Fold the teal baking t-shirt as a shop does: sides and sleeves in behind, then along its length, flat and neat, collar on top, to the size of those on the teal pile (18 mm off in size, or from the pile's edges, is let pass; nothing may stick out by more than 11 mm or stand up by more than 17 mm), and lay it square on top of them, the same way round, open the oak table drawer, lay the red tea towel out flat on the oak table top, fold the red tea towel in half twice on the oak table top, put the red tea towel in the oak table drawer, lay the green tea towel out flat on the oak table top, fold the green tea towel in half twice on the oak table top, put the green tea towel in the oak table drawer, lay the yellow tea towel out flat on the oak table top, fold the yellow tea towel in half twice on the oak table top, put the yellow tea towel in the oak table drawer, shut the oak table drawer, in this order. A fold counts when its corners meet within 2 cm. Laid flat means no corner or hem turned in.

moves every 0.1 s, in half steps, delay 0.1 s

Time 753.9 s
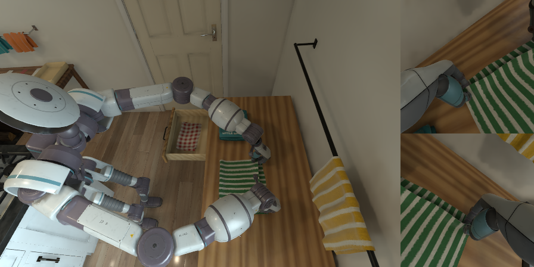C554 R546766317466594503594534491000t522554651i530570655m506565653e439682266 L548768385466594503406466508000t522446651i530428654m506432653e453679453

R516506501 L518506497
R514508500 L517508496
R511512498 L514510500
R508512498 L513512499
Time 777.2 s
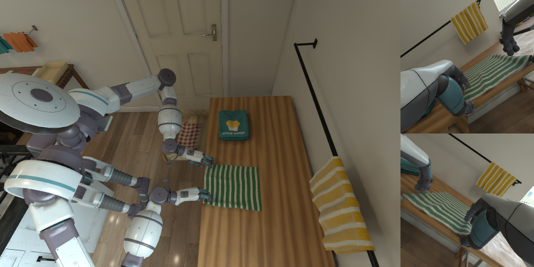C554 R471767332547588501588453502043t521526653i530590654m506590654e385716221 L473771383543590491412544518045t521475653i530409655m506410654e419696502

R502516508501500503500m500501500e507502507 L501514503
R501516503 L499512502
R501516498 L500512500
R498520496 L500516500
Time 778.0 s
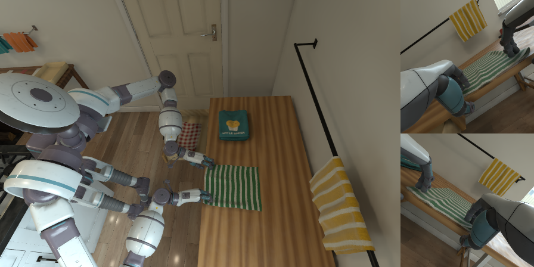C554 R471774332546589501589454502044t521526653i530590654m506591654e385718222 L473777383544590491412544518046t521475653i530408655m506409654e418699501

R499508494 L500506500
R499506497
hold
L502504501
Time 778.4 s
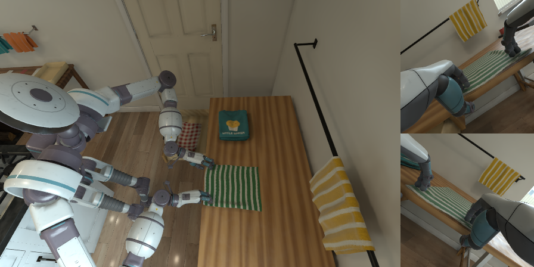C554 R471775331546589501589454502045t521526653i530590654m506591654e384719222 L473777383544589491413545518046t521475653i530408655m506408654e418699501

hold
Rt500501500
R500502500500500500500t500502500 L499504502500500500500t500499500i500501500
R497502501500500496500t501506499i500497500m500498500 L497504501498500496500t501494500i500504500m500502500
R494502501500500493500t500502500i500498500 L494504501497500493500t500498500i500502500
R492502502501500491500t500501500i500499500m500499500 L493504500498500492500t500497500i500504500m500505500
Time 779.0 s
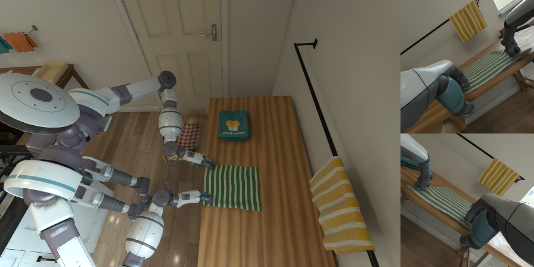C554 R470775331548588501588452502041t522529653i530589655m506591655e383720222 L473777383546588490414547518043t522472653i530410655m506408654e417700501

R492502502501500491500t500505499i500497499m500497499e494506501 L493504500498500492500t500498500i500504500m500505500
R494502501499500490500t500501500i500498500m500498500 L493504500498500492500i500505500m500505500
R497502501500500488500t500502500i500496500m500495500 L493504500499500490500t500497500i500505500m500505500
R494502501500500488500t500501501 L493504500498500489500t500499500i500502500m500501500
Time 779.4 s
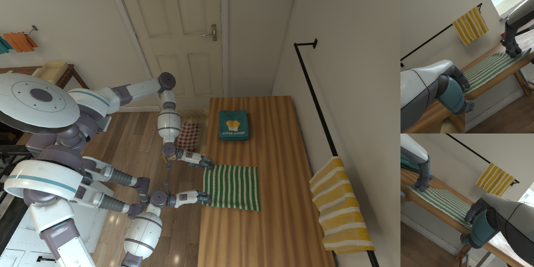C554 R469775331553585501585447502036t522532653i530587654m506589654e382721222 L472777383551585489416552517038t522470653i530413655m506411655e416702501

R493502500500500488500t500503500i500496500m500495500 L492506502498500489500t500502501i500502500m500501500
R492502502501500487500t500501500i500499500m500499500 L493506503497500486500t500499500i500504499m500504499
R493504500501500487500t500506498i500496499m500497499 L493504500497500486500t500496500i500505500m500506500e496514495
R494504501500500486500t500501500i500499500m500498500 L493504500497500486500t500494500i500505500
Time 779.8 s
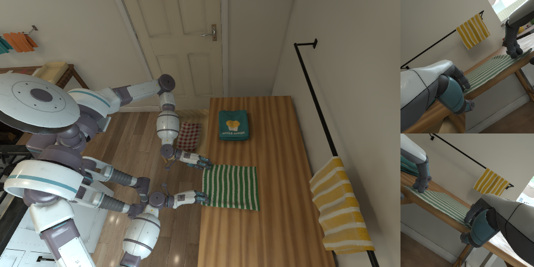C554 R468775332561579502579439502031t522533653i530584654m506585655e379724222 L470778384559580488422560517036t522470654i530415655m506413655e414706501

R494502501501500484500t500503500i500496500m500495500 L493504500496500483500i500505500m500505500
R492504502502500482500e492514505 L492506502496500483500t500498499i500504499m500502499
R492502502500500481500i500496500m500495500 L490506501497500482500t500493498i499508498m500504498
R493504500500500481500t499500500i500499500m500499500 L492506502496500481500t499499500i500504500m500503500
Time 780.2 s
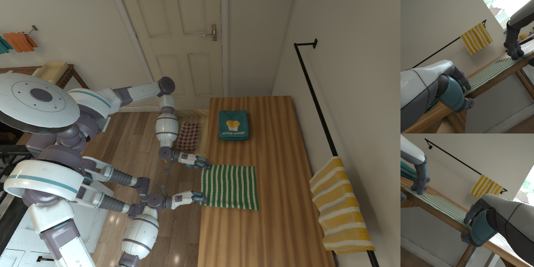C554 R467776332571570502570429502023t522537653i530580654m506580655e376727223 L469778383568572486430570515025t522464653i530419655m506418654e412711500

R493506500501500479500t500505499i500497499m500498499 L492506502494500480500t499498501i500503500m500504501e495522490
R494506501501500477500t500500501i500499500m500498500 L492506502495500478500t500502501i500501500m500500501
R497504501499500483500t500502500i500498500m500497500 L493506500496500483500t500496499i500505498m500502499
R497502501t500503500i500498500m500498500 Lt500498500i500502500m500502500
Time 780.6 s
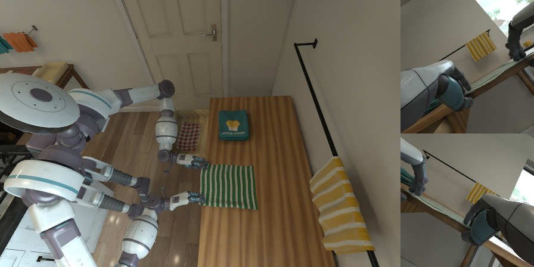C554 R466776332580560503560420502018t522539652i530578654m506578654e374730225 L468778384577561483440579513020t521462653i530422655m506421655e412714499

R500500500t500499500i500501500m500499500 Lt500495499i500504499m500503499
Rt500499500 Lt501490498i500508498m500505499
Rt500505498i500497499m500497499 Lt501487496i500510497m501506498
Rt501513496i500491498m500495498
